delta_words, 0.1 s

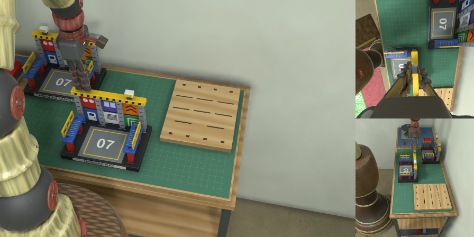R -271 877 882, 0 100 0, 20 0 98, 16. Base. Camera 1094, 0 76 65, 100 -1 0

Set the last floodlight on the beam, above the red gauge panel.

R down 10 near 1 close 9 B500500500
